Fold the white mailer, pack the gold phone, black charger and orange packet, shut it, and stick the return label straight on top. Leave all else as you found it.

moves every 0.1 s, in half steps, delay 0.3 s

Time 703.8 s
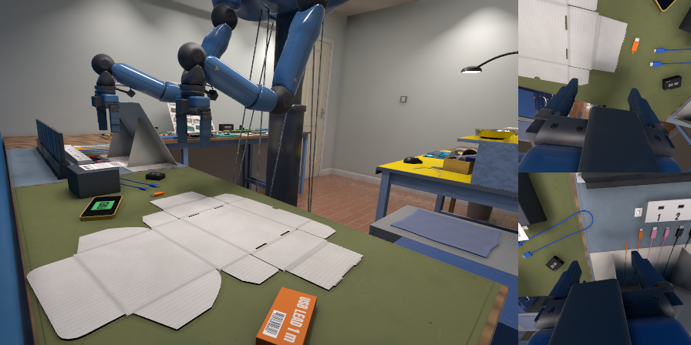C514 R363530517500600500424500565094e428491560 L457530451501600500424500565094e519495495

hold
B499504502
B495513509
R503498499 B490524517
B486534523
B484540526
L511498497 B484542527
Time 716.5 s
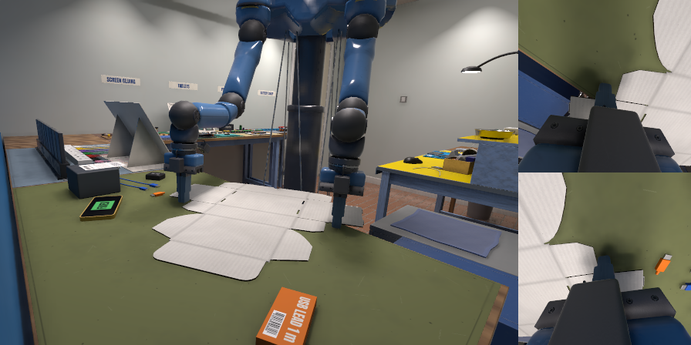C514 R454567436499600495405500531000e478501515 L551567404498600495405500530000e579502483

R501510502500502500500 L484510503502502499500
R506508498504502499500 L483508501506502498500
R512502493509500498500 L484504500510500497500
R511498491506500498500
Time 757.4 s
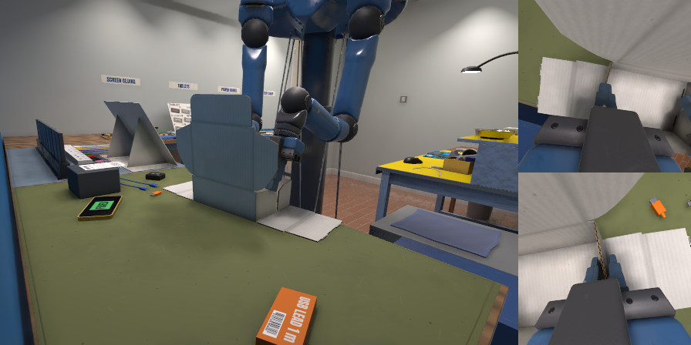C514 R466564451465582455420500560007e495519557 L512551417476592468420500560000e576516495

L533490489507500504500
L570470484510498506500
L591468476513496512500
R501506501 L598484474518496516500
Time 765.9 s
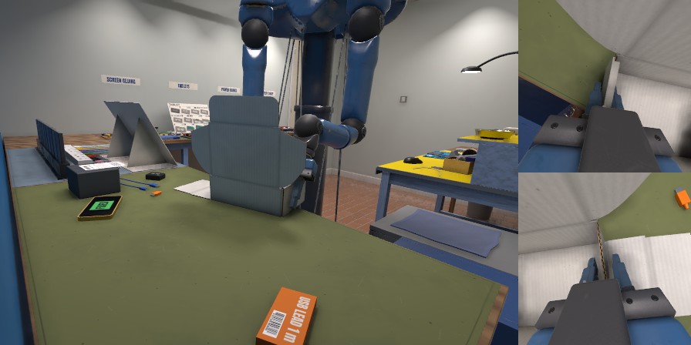C514 R477565454473581448411500546030e496520563 L525565426477587457412500547015e590520511

R500504503499500501510 L502532494
R507468514 L502520494
R513426528 L502506494
R512400532 L502504494
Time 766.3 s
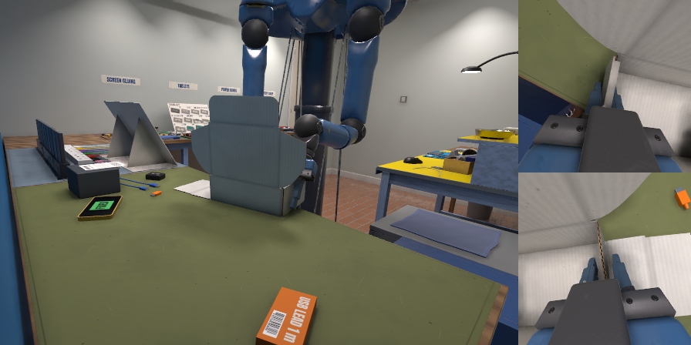C514 R477564454473582449411500546030e496520563 L525565426478588457412500547015e590520511

R504404541499500499500 L501502496
R482432554500498484500 L503504497
R459462565504496469500
R445478569503494463500 L501506499499500501500
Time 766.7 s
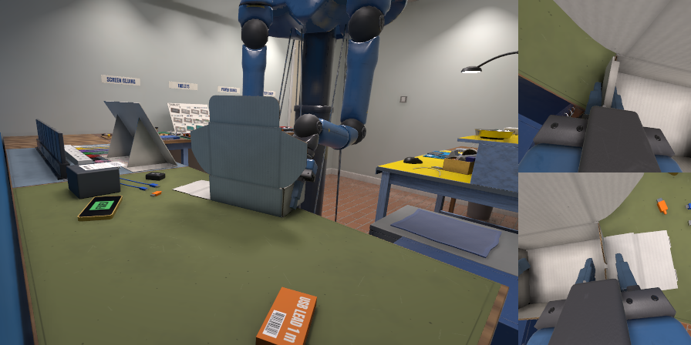C514 R479546462474581448411500546040e496520569 L525565426478587457411500546015e590520512

R442484569503492463500
R440488567503492463500
R439498563505494464500 L501500499
R433518555506494463500 L501474499500500503500
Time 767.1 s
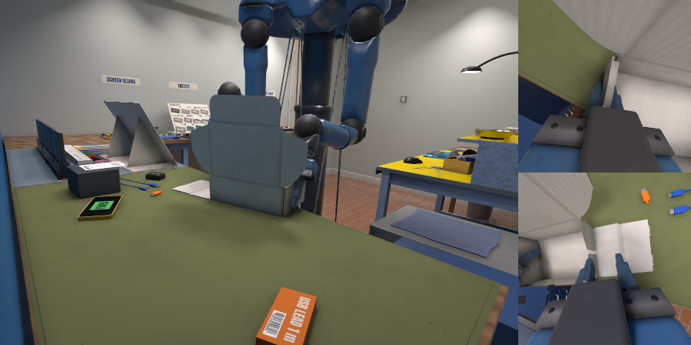C514 R467540479501586449413525541040e501519574 L525565426478587456411500546015e590520512

R428536546505492461500 L500444497500500506500
R425546540502492464500 L499430499503500505500
R429556536502494467500 L499432501503500505500
R449578522504496477500 L499458501
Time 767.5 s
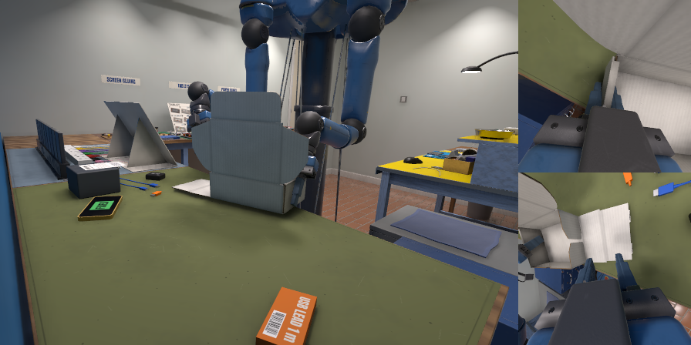C514 R454543489525584452420546538040e498520565 L525559425476587456411498546015e590520512

R472590507504498490500
R489560501504500498500
R497520500
R500502500 L501498501
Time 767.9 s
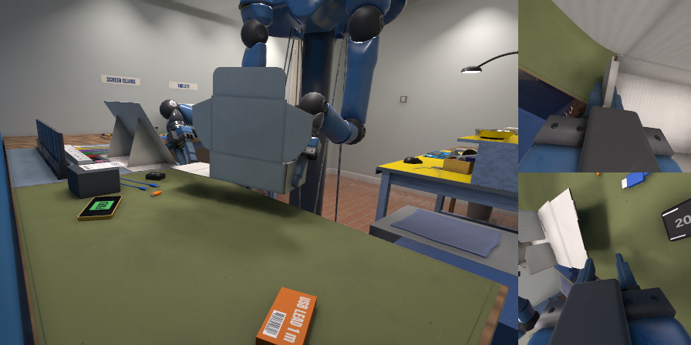C514 R443559494542578454428559536040e488519559 L525550425474587457411496546015e589520510

hold
R501498496 L499500501501500501490
R504492477500502500500
R510484458500504500500 L500502500
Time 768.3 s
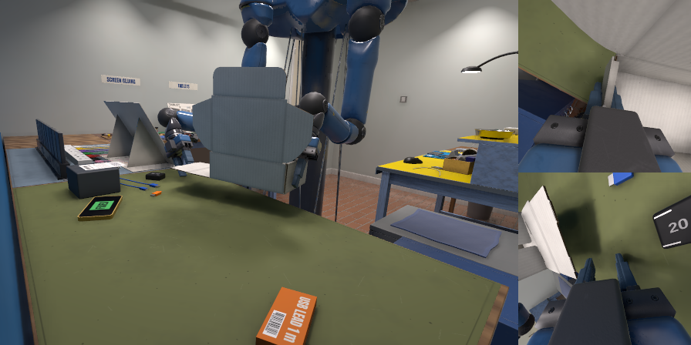C514 R442561494541579455428558537040e488519559 L525550425474587457411496546015e589520510

R514476467499504499500 L501510499500500500500
R516468482497502497500 L503522500499500499500
R520464486498500496500 L501532501
R533464481497500495500 L499540501499500499500
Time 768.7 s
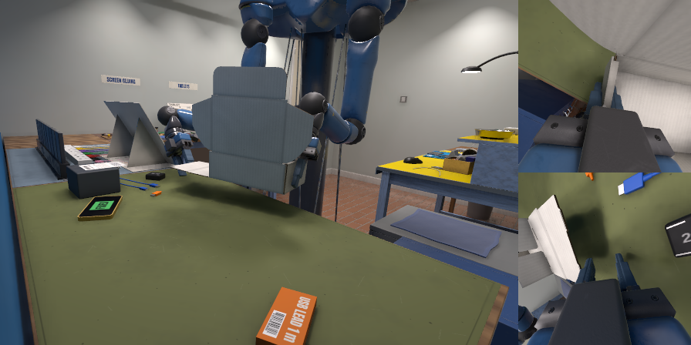C514 R444558488541579454429559538040e487519558 L525551425474587458411496546014e589520510

R551464473496500496500 L497542503499500499500
R565468466494502498500 L499540501499500499500
R571472456494504498500 L499530501499500499500
R570476447491506498500 L500518500
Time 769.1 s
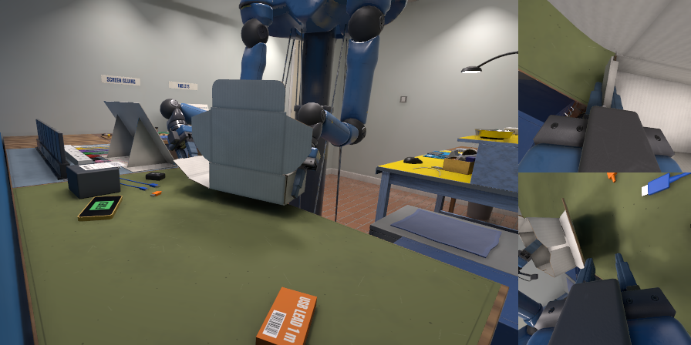C514 R453549483543577452431562537039e489519558 L525560425476587456411499546013e590520512

R572484446490506499500 L497508503501502501500
R573492447491506498500
R567498445
R560504441499502501500 L499498501
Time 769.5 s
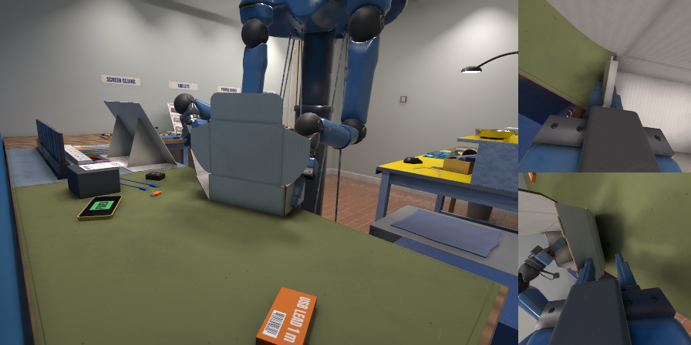C514 R466545473542574447432564536040e494520562 L526564425477587456411500546013e590520512

R546512448505500510500
R530518457511498518500
R518530473512500526500
R509538490509504532500
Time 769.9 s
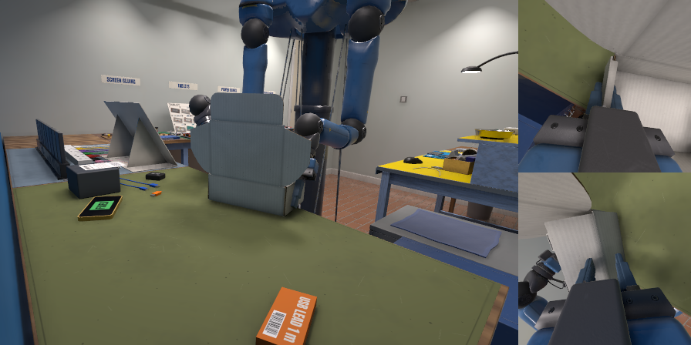C514 R479546461539575447431562537039e495520561 L526564425478587456410500544013e590520512

R498538490506506535500
R493540483508506536500
R490538478507506538500
R489536477505504539500
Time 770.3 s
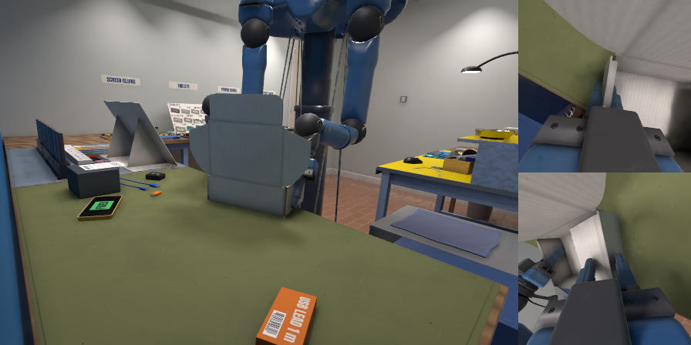C514 R482552457520585452420543542040e495520559 L526564425478587456411500545013e590520512

R487534478505504539500
R489530482505504539494
R485524490505502537500
R483516495506500532478
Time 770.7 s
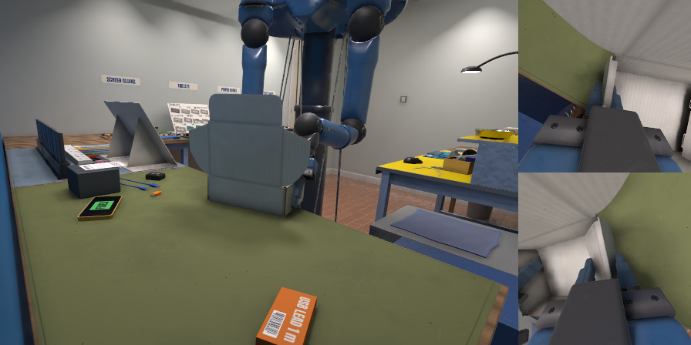C514 R480559453493589456413516547040e495519557 L525564425478587456411501545013e590520512

R480508498503500521500
R476506503502502513490
R479506506504504511490
R485508502505506512490
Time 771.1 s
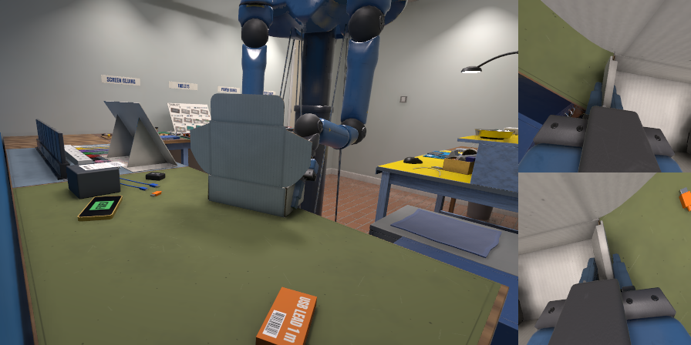C514 R477562451476587457411498546025e496519556 L526564425478587456410500545013e590520512

R487508502505506512490
R490506502505504510490
R490506502503504508490
R492508501503506508491
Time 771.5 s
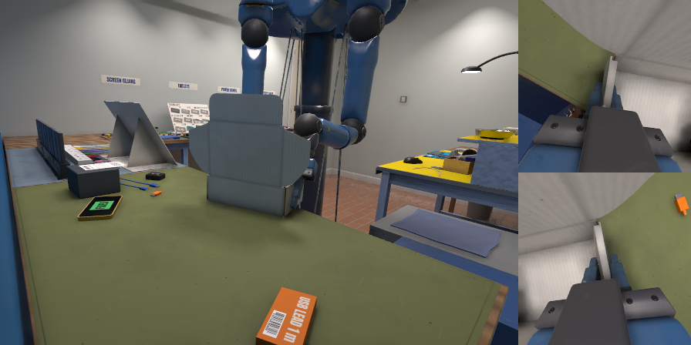C514 R476562452474586457411496546021e496519556 L525564425478587456410500544013e590520512

R494506500505506507491
R494506500505504507491
R496506499503504505493
R496506499503504505493
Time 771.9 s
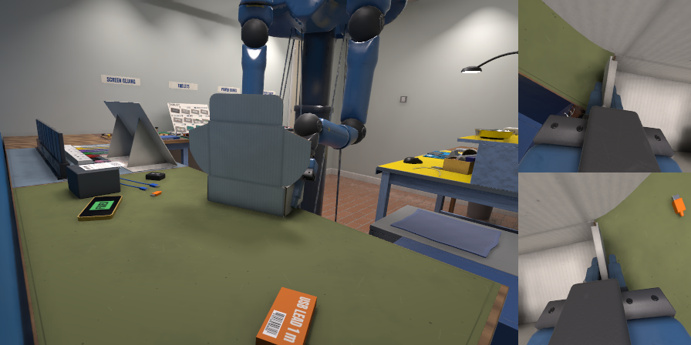C514 R475562452473586457411495546015e496519556 L526564425479587456410500544013e590520512

R496506499503504505493
hold
hold
R494510498496506499508 L497488503499504501522
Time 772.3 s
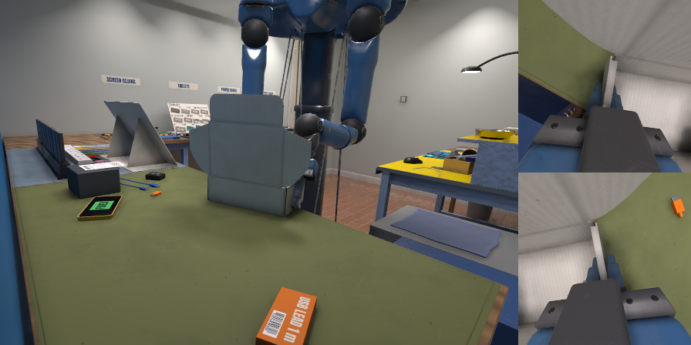C514 R475562452473586457411495545014e496519556 L526564425478587456410500544013e590520512

R493516496490506494500 L497480503
R493522496 L497482503
R491528498 L499482504
R494530500500504503508 L502456513
R496528502500502500508 L511428521
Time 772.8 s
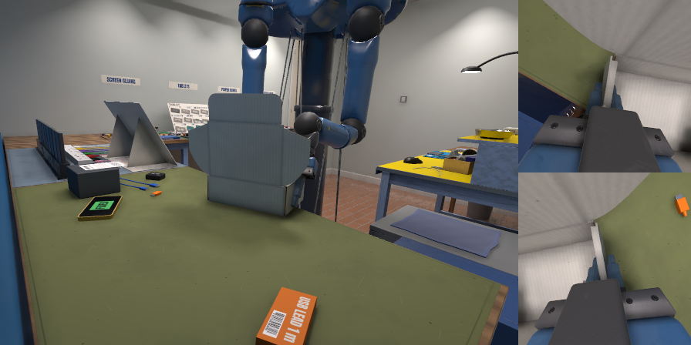C514 R475562451477585453411501546015e496520558 L526563425480587455410502544014e589520511

R496530502 L514408526
R496534502 L513410528
R496536502 L507446517
hold
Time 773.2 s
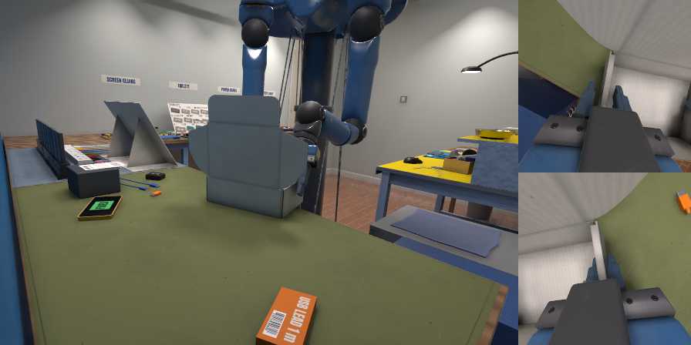C514 R475564451475585454412500547014e496519557 L527550429477587456411500546035e591520513

R494536500 L498502496
hold
hold
R494532500
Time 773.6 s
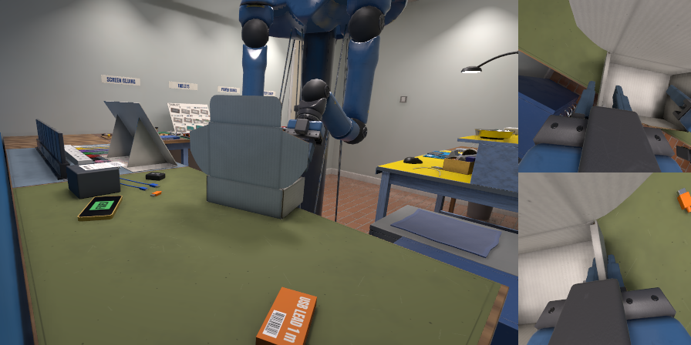C514 R475565451475586455412500547014e496519557 L529540433477587456411500546035e591520514

R494524500
R494514500
R494512500
hold
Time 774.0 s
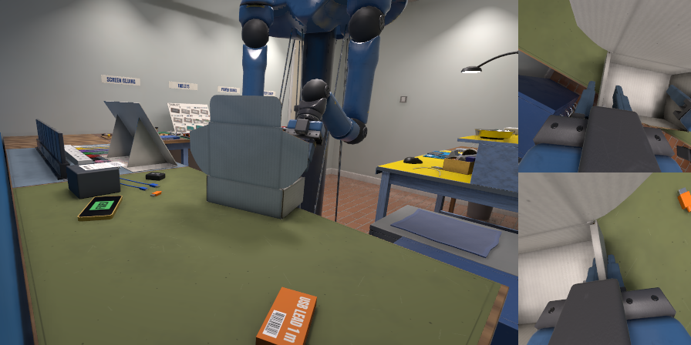C514 R475565451476586455412500547014e496519557 L529540433477587456411500546035e591520514

L499500499
hold
hold
hold
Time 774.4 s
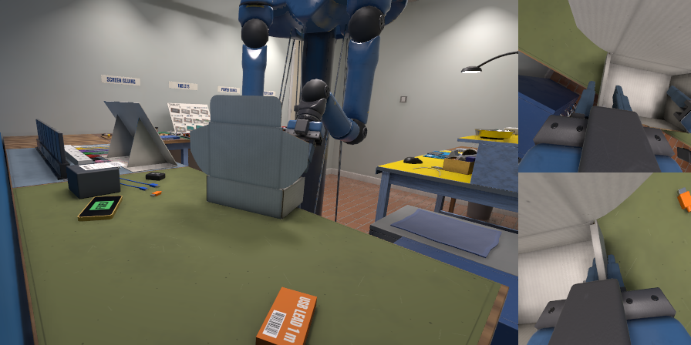C514 R475565451476586455412500547014e496520557 L529540432477587456411500546035e591520513

hold
L497502497
hold
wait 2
R496502499496500502506
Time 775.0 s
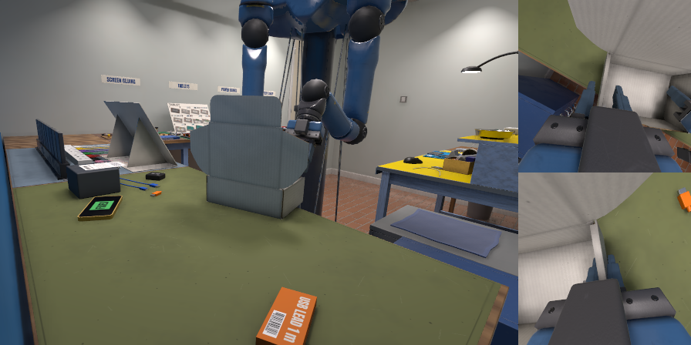C514 R475564451476586455412500547014e496519557 L529541432477587456411500546035e591520513

R493492496 L496500496
R476492482 L479500481
R460496467499502501500 L461500466
R452498458 L454500459
R451500456 L453500456
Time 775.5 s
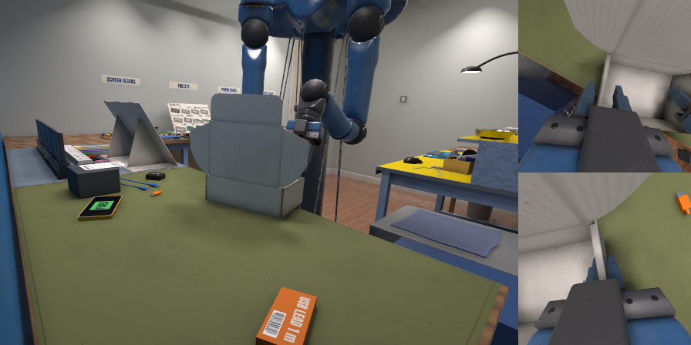C514 R472563449475585453412500547014e495520556 L526541429477587456411500546035e590520511

R452500458 L453500456
R457498462499500501521 L462498456
R472496478 L507498447500498500500
L554498436503496500500
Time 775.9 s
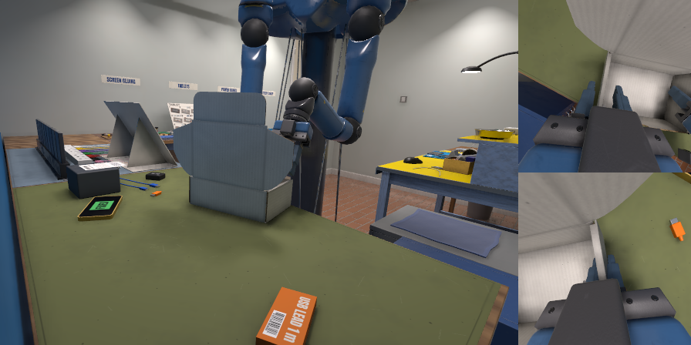C514 R463564440475585454412500547014e493518546 L517541421477587456411500546035e581518502

R500498500 L575498430504496498500
L578498427504496498538
L573500426
R501494501 L566504422503496497500
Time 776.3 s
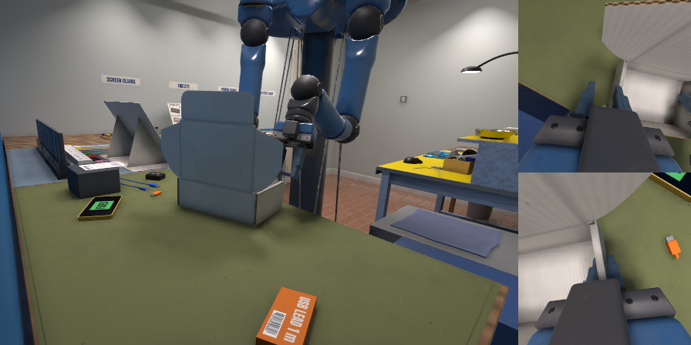C514 R459563437475585453412500548027e491517543 L524540407479588457410500544035e579517494

R505456510 L553512416503494497500
R508414518 L538518408503494497500
R505404528499496499500 L525526405503496497500
R502416534496490499500 L518528404504496498500
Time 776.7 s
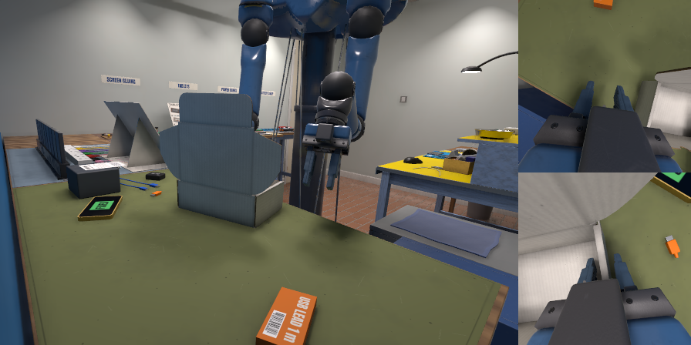C514 R460559438474585453412500548035e492517543 L538542390481589459409500541054e579514484

R498440530490480502500 L514530403
R496462526485472502540 L512530404501496499500
R493474526480468501540 L511526419501496499500
R492476527479468503540 L507518434501496499500
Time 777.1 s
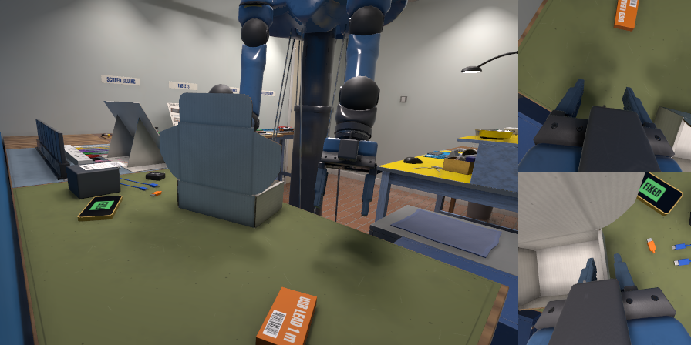C514 R460540445479582446407502538035e492518548 L544549366483591462408499539073e577505467

R492478530479468503540 L503510463
R492478533482466503540
R492478533482466503540
R492478533480468501528
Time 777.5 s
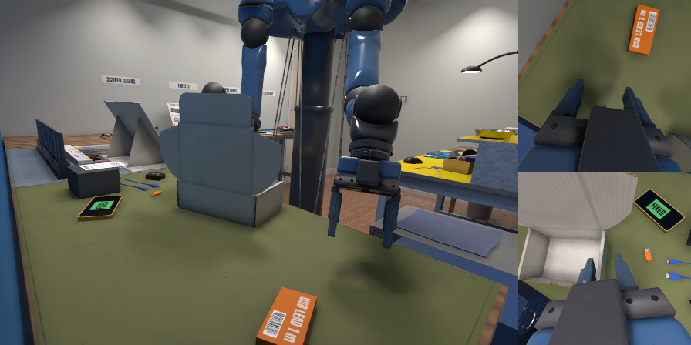C514 R459536450492573432401504517051e494520559 L545553354485591463407500537073e575495453

R492480533480468501500
R492480533482468503500
R493480532482468503500
R495480530482468503500 L500500500
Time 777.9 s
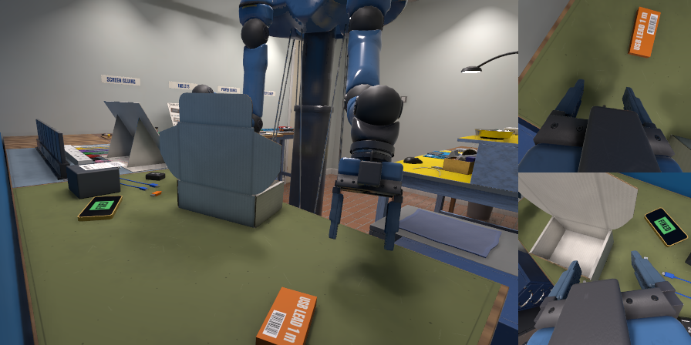C514 R457531457509562422400503491094e496520564 L545552354485591462407500537073e575495454

R496486520487480502500
hold
hold
hold
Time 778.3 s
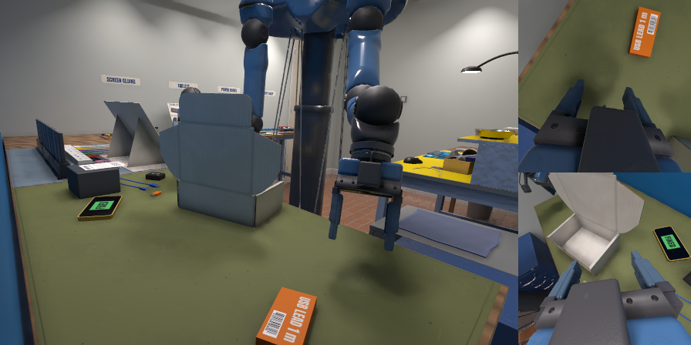C514 R455527464525553419405499470094e496520564 L545553354485591462407500537073e575495454

hold
hold
L501498501
hold
L501498501
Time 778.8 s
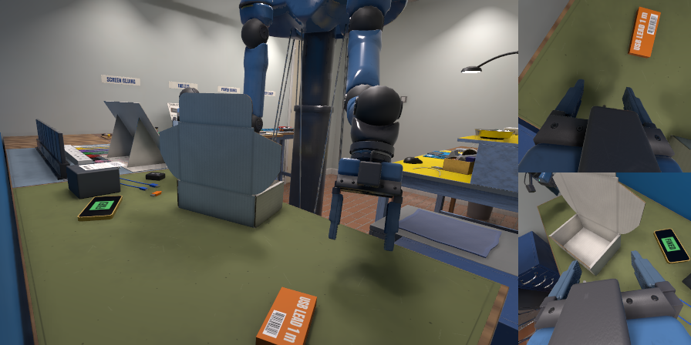C514 R456527463525553419405499470094e496520564 L545553354485591462407500537073e575495454

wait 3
B504499500
B508497500
B510496500
hold
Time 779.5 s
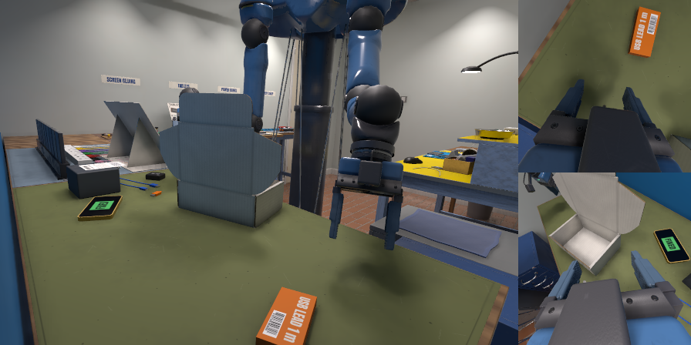C514 R455527463525553419405499470094e496520563 L545552354485591462407500537073e575495453

hold
B500500500
L506494505 B501500500
B503499500
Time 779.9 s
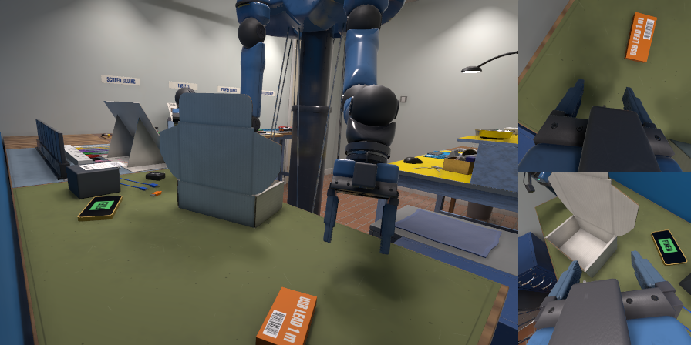C514 R452528461525553419405500470094e494520561 L542553352485592462407500537073e573495451

B504499499
B505498499
B506498500
B507497500
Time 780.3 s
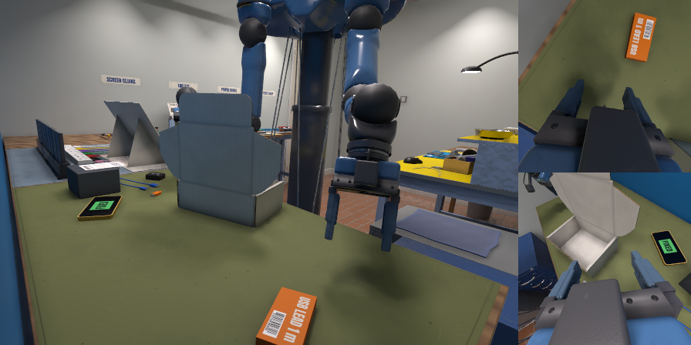C514 R453527461525553419405499470094e493520561 L542552352485591462407500537073e572495451

B507497500
B507497500
B508498500
B508497499
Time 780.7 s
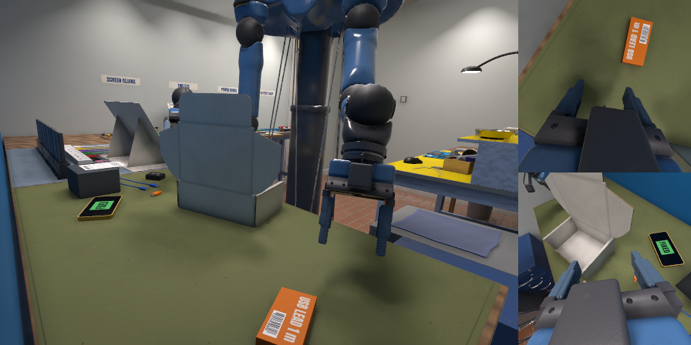C514 R450527459525553419404499470094e491520559 L539552349485591462407500537073e570495449

B509497499
B509497500
B510497500
B510496500
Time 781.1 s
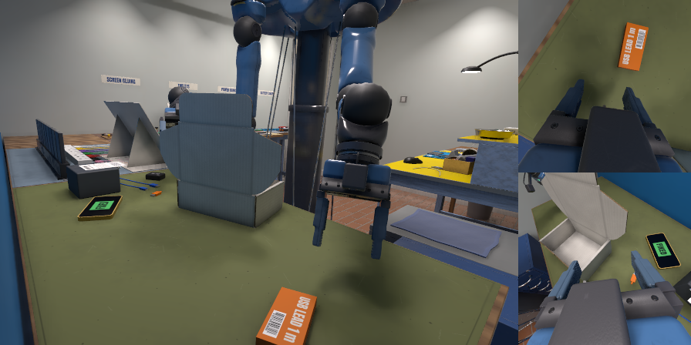C514 R447527456525553419404499471094e488520556 L536552346485591462407500537073e567495446

B510496499
B510496499
B510497500
B510497500
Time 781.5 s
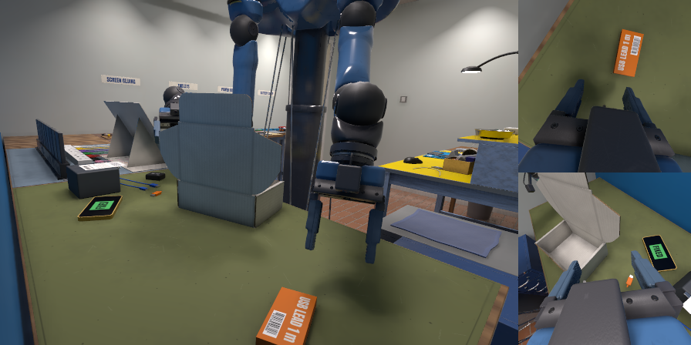C514 R444527453525553419404499471094e485520553 L533552344485591462407500537073e563495443

B510496500
B509496500
B509497500
B509497499
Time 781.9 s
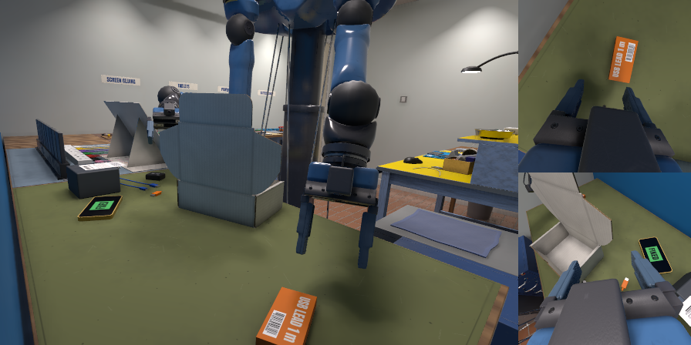C514 R440527450524553419404499471094e481520550 L529552341485591462407500537073e560495440

B509497499
B508497500
B507497500
B506498500
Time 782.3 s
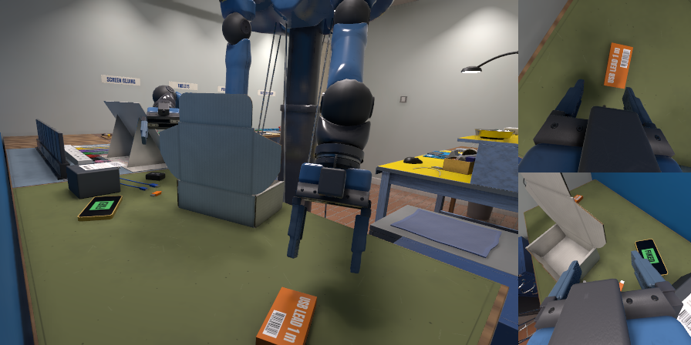C514 R437527447524553419404499471094e478520547 L526552338485591462407500537073e556495437

B506498500
B505498500
B504498499
B504499499
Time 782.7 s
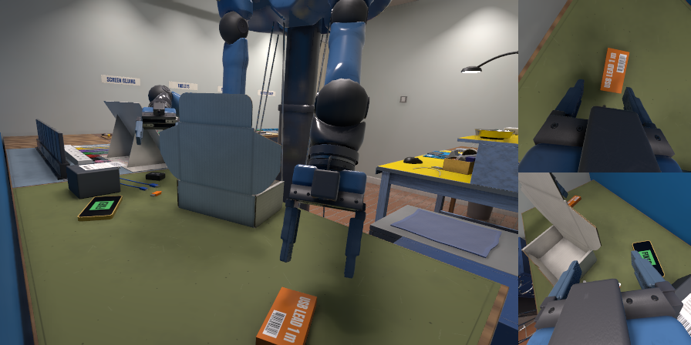C514 R434527445524553419404499471094e476520545 L524552336485591462407500537073e554495435

hold
B502499500
hold
hold
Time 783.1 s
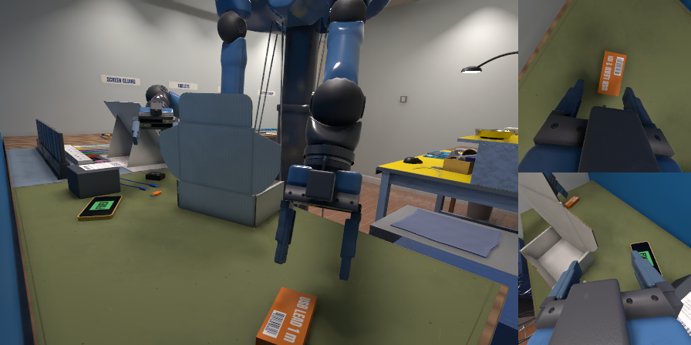C514 R433527444524553419404499471094e475520544 L522552334485591462407500537073e553495434

hold
hold
hold
hold
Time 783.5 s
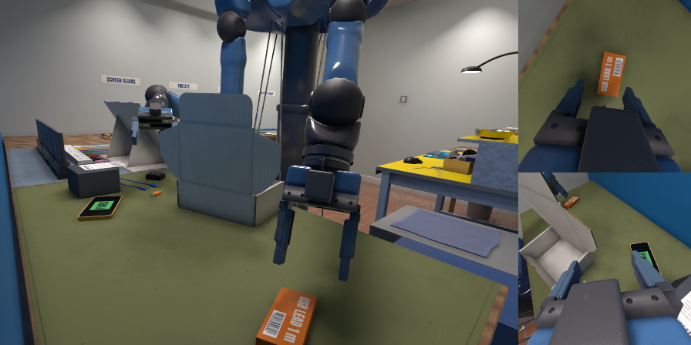C514 R433527444524553419404499471094e474520544 L522552334485591462407500537073e552495433

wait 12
R483518483513500503500
R465536467527500508500
R458540460532500509500
R458542460532500509500
